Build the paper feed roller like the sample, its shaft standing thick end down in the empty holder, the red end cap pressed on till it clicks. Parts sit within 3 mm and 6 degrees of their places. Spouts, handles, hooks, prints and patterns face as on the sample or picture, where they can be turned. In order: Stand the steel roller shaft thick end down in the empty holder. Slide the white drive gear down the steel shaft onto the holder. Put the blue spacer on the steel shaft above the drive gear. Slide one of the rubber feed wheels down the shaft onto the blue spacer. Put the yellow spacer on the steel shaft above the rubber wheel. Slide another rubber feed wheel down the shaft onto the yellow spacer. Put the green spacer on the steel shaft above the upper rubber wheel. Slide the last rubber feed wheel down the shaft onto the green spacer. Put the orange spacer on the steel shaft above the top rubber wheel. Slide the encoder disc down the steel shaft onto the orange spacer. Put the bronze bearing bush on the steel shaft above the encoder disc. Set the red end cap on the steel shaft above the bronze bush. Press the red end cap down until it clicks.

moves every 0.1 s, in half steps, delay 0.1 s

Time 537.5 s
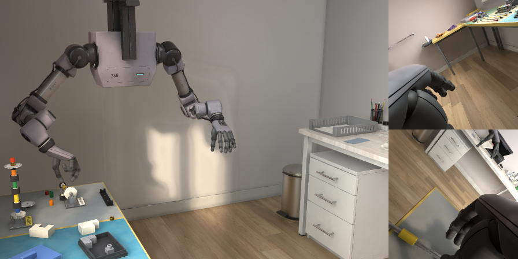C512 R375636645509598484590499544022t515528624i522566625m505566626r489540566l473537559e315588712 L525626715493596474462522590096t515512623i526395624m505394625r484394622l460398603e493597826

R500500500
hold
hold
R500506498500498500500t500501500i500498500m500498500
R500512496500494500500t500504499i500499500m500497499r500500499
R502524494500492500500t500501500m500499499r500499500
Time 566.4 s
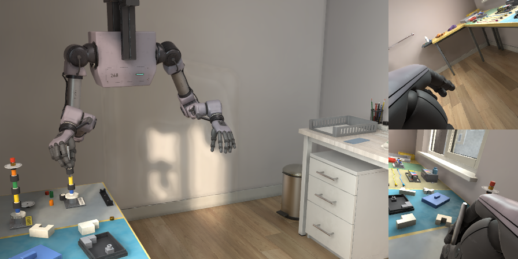C512 R387614620530589465463477410000t518542623i521556625m505557623r489541564l473538558e358610732 L524626715493596474462522590096t515512623i526395624m505394625r484394622l460398603e493597826

Rt498503499i500496499m500496500l500500498
Rt498505499r500500497l500500498
Rr500500497l500500498
Rm500495501l500500498
R504538508506500500500t497503499m500496501r500501497l500501498
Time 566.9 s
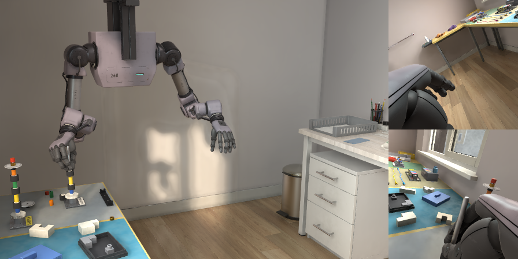C512 R387615620530589465463477410000t518543623i521556625m505558623r489541560l473538555e358610732 L524626715493596474462522590096t515512623i526395624m505394625r484394622l460398603e493597826

R504542508t497501499i500497499l500501498
R504544510t497500499i500498499m500497501r500501499
R504548512t497499500m500498501r500500501
R504550514t497501500m500497501r500500502l500500501
Rt497505499i500496499m500495501r500500501
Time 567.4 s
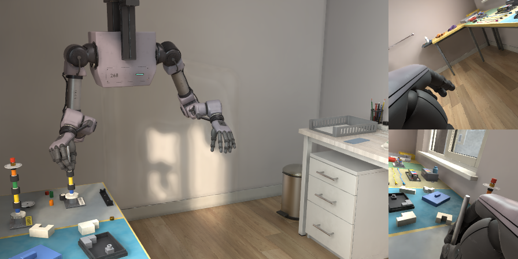C512 R387617621530588464464476410000t519542623i521556625m505558623r488542558l473539553e358610733 L524626714493596473462522590096t515512623i526395624m505394625r484394622l460398603e493597826

Rt497502499i500497499m500496501
Rr500500501
Rt497503499
R504540510t497502500
R502528506l500500501
R502514502r500499501
R500506500t497498500i500501500m500500502r500499502l500499502
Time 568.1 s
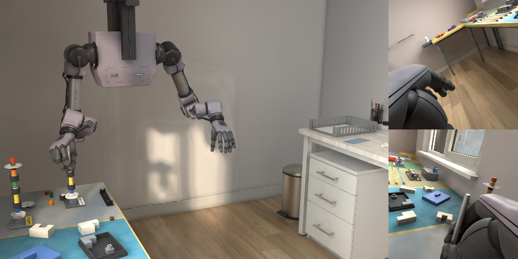C512 R387616621530589465464477410000t519542623i521556625m505557623r488542560l473539554e358610733 L524626715493596474462522590096t515512623i526395624m505394625r484394622l460398603e493597826

R500498500t497490501i501508501m500507502r500499504l500499503
Rt497484501i501511501m500512502r500499505l500499504
Rt498484501i501511500m500512501
Rt498486501l500500502
R500502500m500502500r500500501
